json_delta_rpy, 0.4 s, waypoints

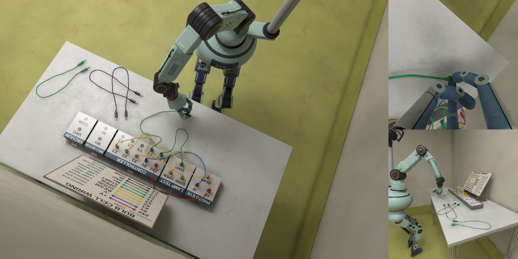R 369 -174 49, 19 53 -83, 31 77 56, 19, tips 0 28 102, 6 3 141, -17 7 147. Base. Camera 933 -253 1531, -31 8 -95, -9 99 11

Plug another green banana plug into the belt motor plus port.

{"arm": {"position": {"x": -0.5, "y": 0.5, "z": -35.9}, "rotation": {"roll": -0.1, "pitch": -0.1, "yaw": 0.0}, "grip": 0.03, "thumb": {"thumb_x": 0.0, "thumb_y": 0.0, "thumb_z": 0.3}, "index": {"index_x": -5.4, "index_y": -0.4, "index_z": -3.0}, "middle": {"middle_x": 6.5, "middle_y": -1.0, "middle_z": -2.2}}}
